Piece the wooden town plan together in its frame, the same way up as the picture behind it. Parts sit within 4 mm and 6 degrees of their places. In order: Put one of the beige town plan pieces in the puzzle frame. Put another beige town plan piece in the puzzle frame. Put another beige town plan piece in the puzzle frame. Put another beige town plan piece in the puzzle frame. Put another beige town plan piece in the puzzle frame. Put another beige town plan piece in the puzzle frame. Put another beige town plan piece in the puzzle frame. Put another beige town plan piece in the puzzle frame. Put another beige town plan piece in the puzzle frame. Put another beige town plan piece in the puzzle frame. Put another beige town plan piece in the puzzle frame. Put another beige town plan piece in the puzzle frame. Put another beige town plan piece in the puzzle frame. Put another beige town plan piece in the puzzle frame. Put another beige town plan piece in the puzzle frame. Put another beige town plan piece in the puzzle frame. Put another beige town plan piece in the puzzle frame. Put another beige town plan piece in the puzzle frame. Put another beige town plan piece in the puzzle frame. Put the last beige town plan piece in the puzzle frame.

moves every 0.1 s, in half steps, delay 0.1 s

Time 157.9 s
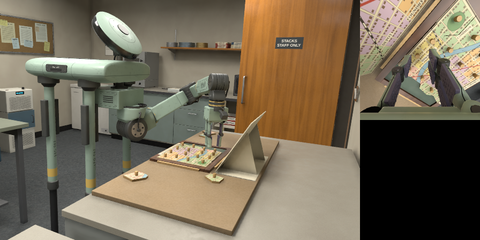C511 R538581536500600500404500471034e518540621

R464500382497506499500e550512392
R470502381498506501500
R475500383498506501500
R491500384497506499500
R509502394499506498500
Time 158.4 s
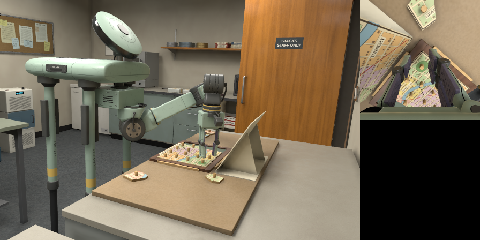C511 R529581503499600501403500476034e528538592

R521502419499506498500
R525500446
R519500475
hold
hold
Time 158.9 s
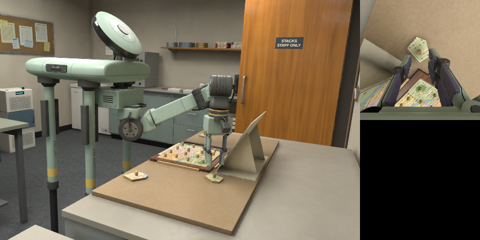C511 R533581484500600501402500480034e529539573

hold
R502514499498500501487
R503530501
R503542501
R501544502
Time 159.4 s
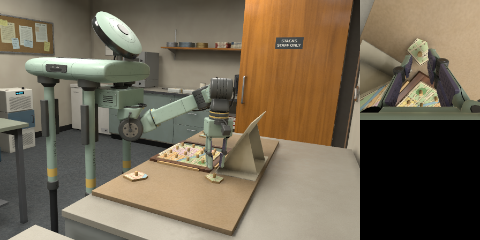C511 R534586485500600500402500480024e531541574

R500534500
R500522500
R500510500
hold
hold
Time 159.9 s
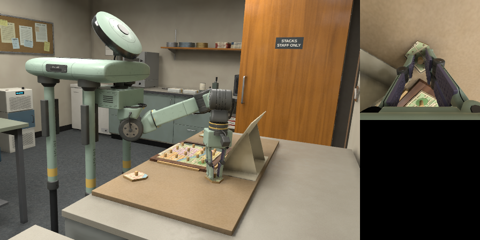C511 R534593485500600499402500480021e532544575

R500500500500500500479
hold
hold
hold
hold
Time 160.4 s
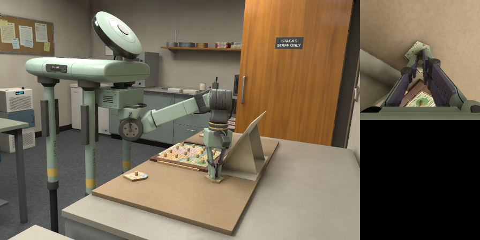C511 R534593485500600499402500480010e532544575

hold
hold
hold
hold
hold
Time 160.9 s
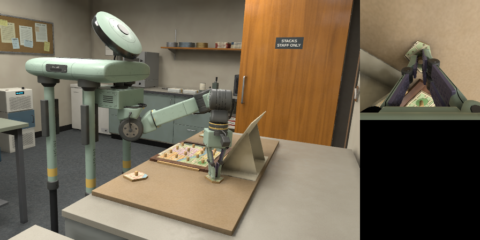C511 R534593485500600499402500480008e532544575

R500480500
R498462505
R482452527502498499500
R463452553502496499500
R456468583500494500500
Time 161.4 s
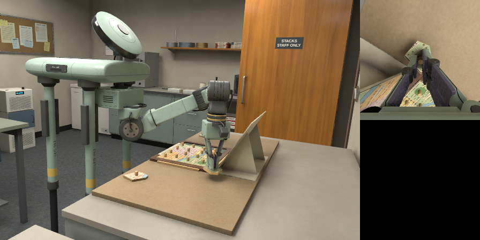C511 R530583490501600500402501478008e529538579

R458486607501492502500
R471496616502490504500
R481500622502490504500
R488500623501492502500
R489500625501490502500
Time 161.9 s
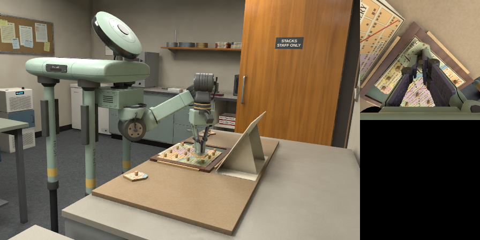C511 R522581522501600499404500471008e523539611

R490500622503490501500
R489502625503490501500e450538608
R490502622503490501500
R492502626502490504500e417526604
R491500624502490504500e389504602
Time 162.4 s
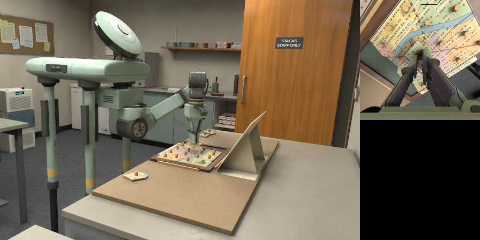C511 R519581555500600499408500462008e505547641

R491502620503490501500e377498590
R490510613502492499500e374502576
R493518596503494501500e393510558
R495528560501496502500e434514534
R499534525e463504515
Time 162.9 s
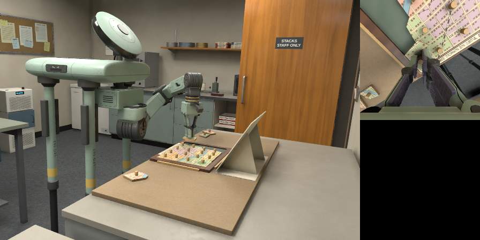C511 R516584581500600500410500456008e480549658

R501524506e482494504
Re494498501
hold
hold
hold
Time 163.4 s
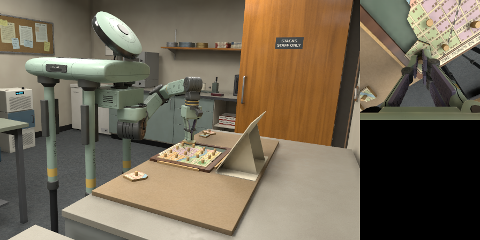C511 R516588582500600500411500455008e474549660

R500502500500498500500
R499506498
R499508498
R500510500
R500510500
R499508498
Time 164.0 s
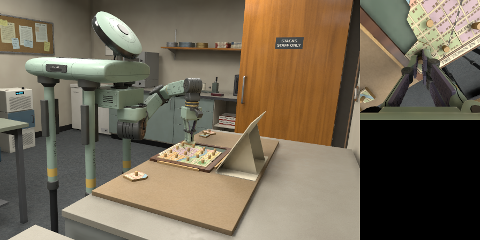C511 R516590582500600500411500455008e475550660

R497506499
R498504501
R500502500
hold
hold
R500500500500500500511
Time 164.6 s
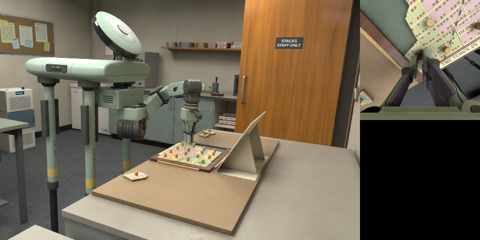C511 R516591582500600500411500454008e475551660

hold
hold
hold
hold
hold
R501476502500500500515
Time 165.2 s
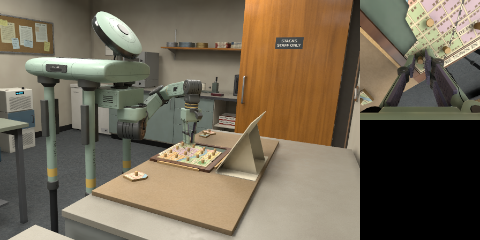C511 R516591582500600500411500454019e475551660

R504454509
R520454542502502499500e468478502
R536466576500504500500e447486510
R546480596500504500500e447500514
R549494603500506500500e450500511
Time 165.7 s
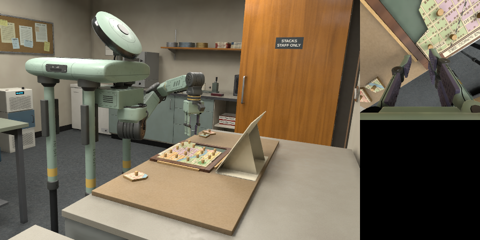C511 R520582591500600500410500456034e468547660

R552500608502506499500e456496505
R551500606502506499500e465490501
R548500601502506499500e481498502
R544502592502506499500e495510504
R535502574e502512504
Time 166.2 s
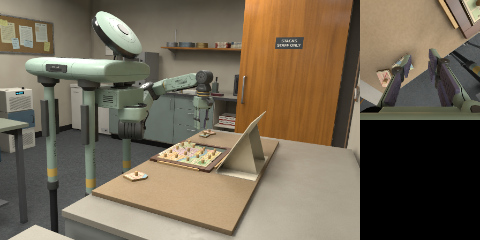C511 R533581619499600499408499461034e458547662

R524502551502504499500e499496498
R514500524e496490497
R504500509e497496499
Re497498499
hold
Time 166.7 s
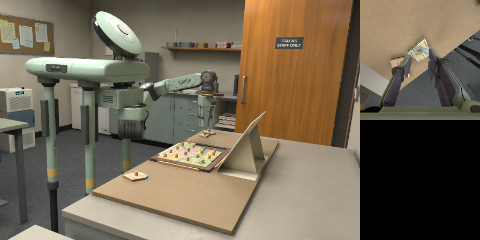C511 R539581631499600500407499463034e458547662

hold
R501514497502500499487
R502530499
R502542499
R500542500
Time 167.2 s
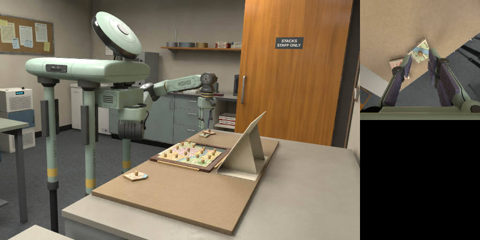C511 R539586631500600501407500463028e458550663

R500534500
R500522500
R500510500
R500504500
hold
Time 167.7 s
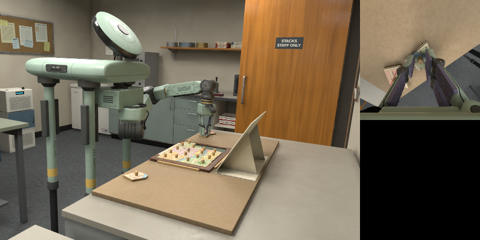C511 R539592631500600501407500463021e457552664

R500500500500500500479
hold
hold
hold
hold
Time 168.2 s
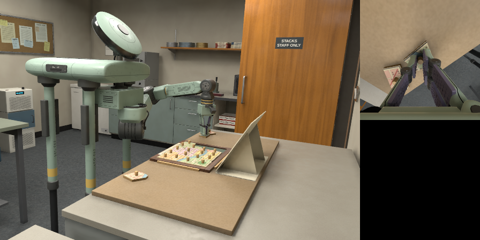C511 R539592631500600500407500463009e457552664

hold
hold
hold
hold
hold
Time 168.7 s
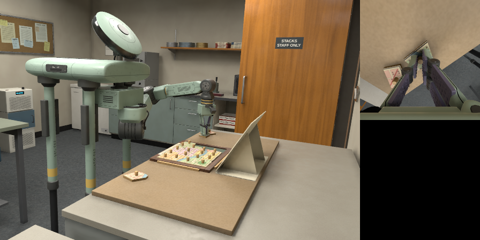C511 R539592631500600501407500463008e457552664

R500484500
R500466496500498500500
R497454479500486500500
R493454461500470500500
R488468443500454500500e507468488
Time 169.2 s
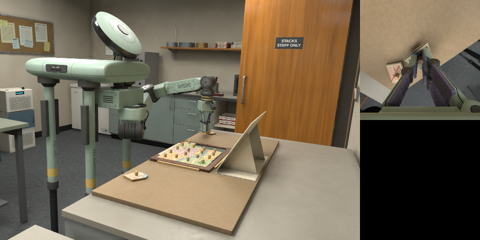C511 R538585628500600501410500456008e458546662

R486484434498444501500e514482491
R485494427498434501500e522492494
R487498426500428500500e528496493
R487500426500424500500e533502495
R485500427497424499500e536502492
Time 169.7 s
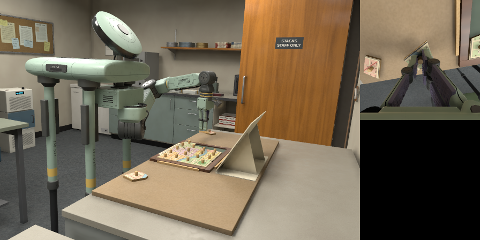C511 R535581611500600501444501417008e463543660

R484500425498424501500e537496489
R484500425498424501500e542496486
R487500426500428500500e545498487
R487504426500434500500e550498483
R486512429498444501500e546496480
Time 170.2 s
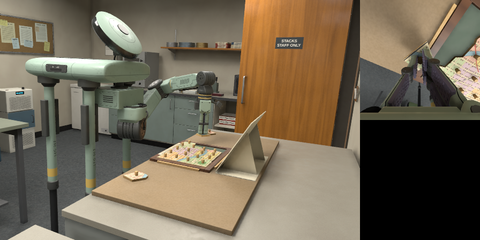C511 R531581591500600501512501401008e474542657

R486520434498456501500e545502483
R492526460500476500500e539520493
R498530486e523528502
R501522497497498499500e507520505
Re500508504
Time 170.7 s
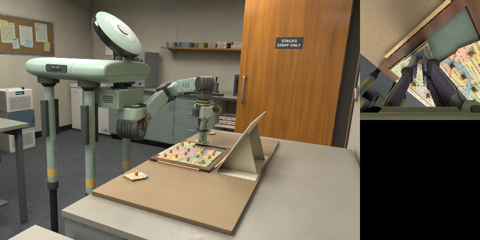C511 R529587577500600501543501410008e485544653

R500500500500500500500
hold
hold
R498502501
R498504501500502500500
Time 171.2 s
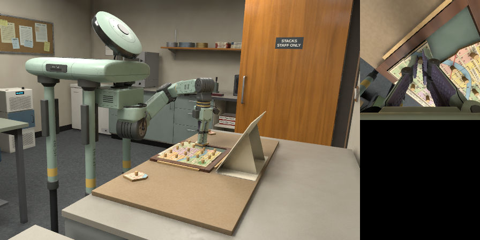C511 R529588577500600500543500410008e485545654

R500508500
R500510500
R498510501
R496508502
R498506501
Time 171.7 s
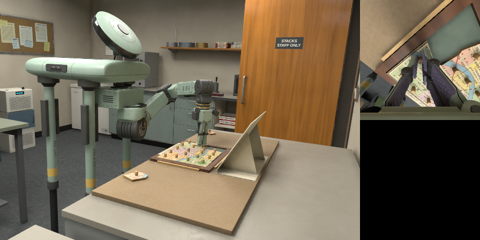C511 R529591577500600500542500409008e485546654

R500504500
hold
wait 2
R497500499
hold
hold
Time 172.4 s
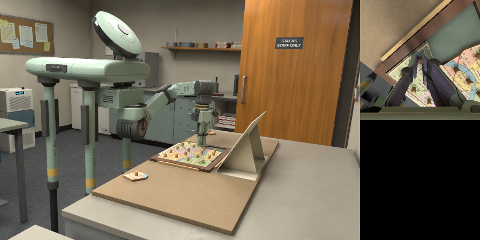C511 R528591577500600500542500409008e485547655

hold
R502500499500498500511
hold
R500500500
hold
hold
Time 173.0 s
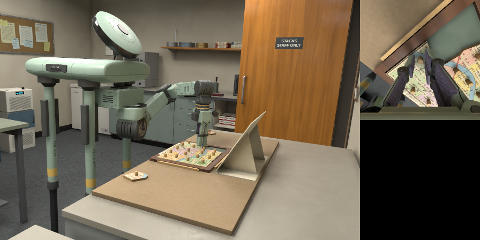C511 R528591577500600500543500410019e485546655

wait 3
R498476496500502500515
R492452488500504500500
R471452458500508500500e519472475
R450468424500512500500e553488463
R439484405500514500500e567484450
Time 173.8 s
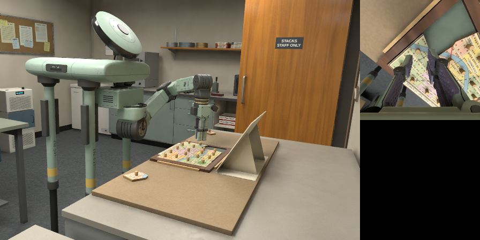C511 R525584573500600500540500408034e486543652

R433494397500516500500e578484436
R431500398500516500500e582486425
R432502395499518503500e576478413
R431500393499518503500e581486397
R433500397498518501500e590506382
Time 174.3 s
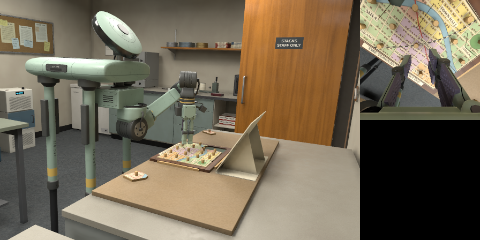C511 R506581542500600501524501403034e511537628

R430502396498520501500e583506367
R432502395498520501500e562500362
R432500395498520501500e551506352
R429500394498520501500e537508345
R432502395498518501500e523514345
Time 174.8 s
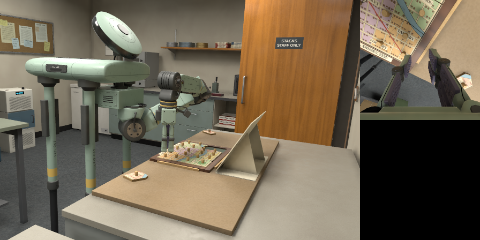C511 R490581517500600501508501400034e527537597

R434502399498518501500e503506357
R436502402498518501500e486496374
R442500410497516499500e482512380
R455500429497514499500e485520403
R468502447498512501500
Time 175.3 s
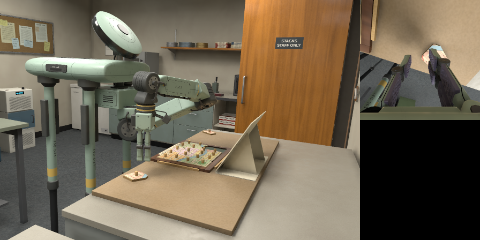C511 R470581487500600501489501401034e526540553

R484502472
hold
R502500499
hold
R500502500500500500487
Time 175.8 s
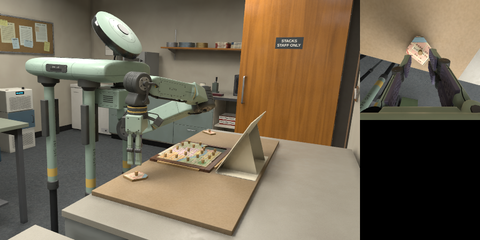C511 R468581482500600500485500401034e525540549

R500514500
R500530500
R503540501
R503542501
R500534500
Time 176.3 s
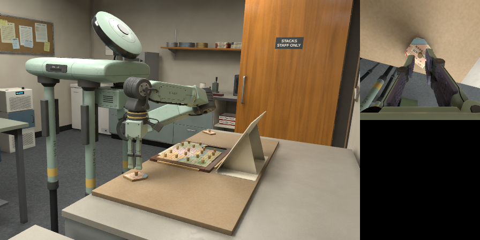C511 R468587482500600501485501401021e526542549

R500522500
R500510500
hold
hold
R500500500498500501479
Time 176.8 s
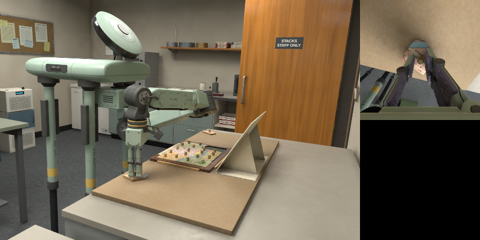C511 R468592482500600500485501401021e527544549

hold
hold
hold
hold
hold
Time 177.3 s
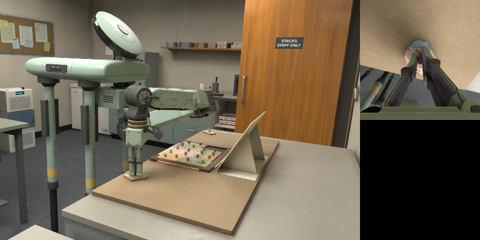C511 R468592482500600500485500401009e527544550

hold
hold
hold
hold
R500482500
R502464504502504499500e496490500
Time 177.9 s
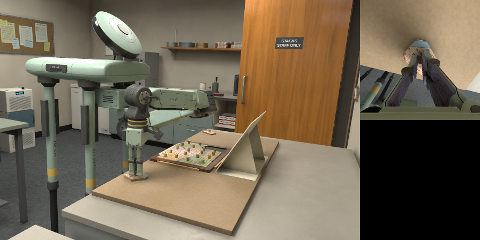C511 R468591482500600500485500401008e527543550

R517454521502516499500e506498517
R535454541500530500500e516508539
R550468558500542500500e529528555
R557486568502552499500e529524575
R561496573502562499500e523516591
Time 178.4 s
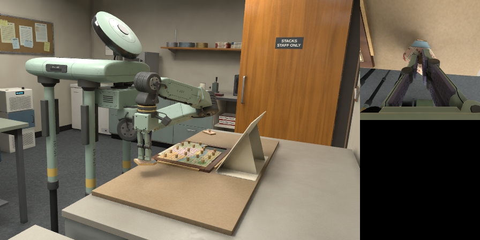C511 R478581494500600499455499411008e532547562

R562500574502566499500e515506601
R562502574502570499500e506500610
R561500573502572499500e495494611
R564500574502576499500e489500612
R561500573502578499500e485504607
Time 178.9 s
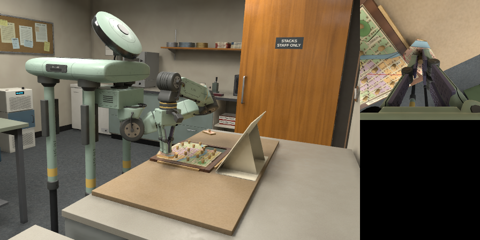C511 R494581515500600499410500457008e532548592

R562500574502580499500e473498610
R561500573502578499500e462490607
R562500574502580499500e453490607
R562500574500582500500e451496597
R561500573500578500500e452502581
